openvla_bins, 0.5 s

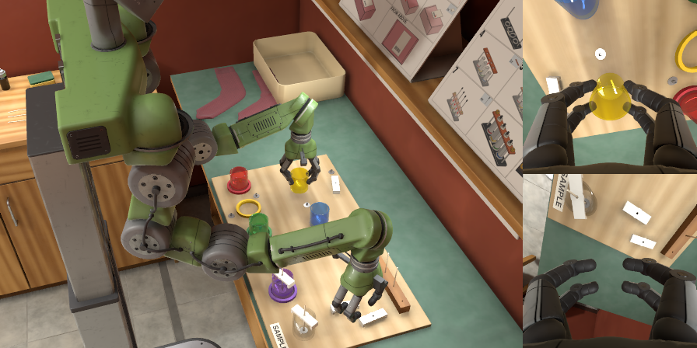R 220 303 1390, 2 76 65, 72 -46 52, 33, tips 18 -25 131, 18 24 130, -18 24 130, -18 -24 130. L 117 9 1865, 2 76 65, -100 4 -2, 36, tips 19 26 146, 18 -26 146, -18 -28 146, -18 29 146. Base. Camera 1301, -2 -76 -65

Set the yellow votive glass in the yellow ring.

128 128 128 128 128 128 66 128 128 128 128 128 128 128 128 128 128 128 128 48 145 94 128 128 128 43 128 128 128 128 128 128 128 128 128 128 128 128 128 128 128
